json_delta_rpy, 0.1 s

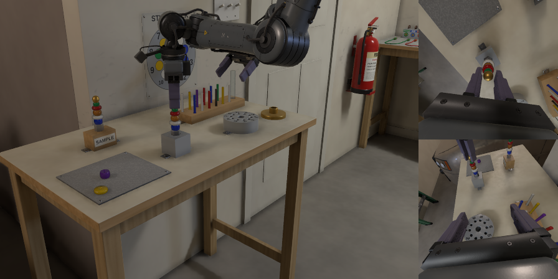R 442 -75 171, 17 81 -57, 98 -21 -1, 94. L 454 233 149, 0 0 -100, 60 -80 0, 29. Base. Camera -189 1100 469, 48 -79 -37, -85 -52 -1

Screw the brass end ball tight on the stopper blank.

{"left": {"position": {"x": -0.1, "y": 0.7, "z": -0.8}, "rotation": {"roll": 0.3, "pitch": 0.0, "yaw": 1.3}, "grip": 0.00}}
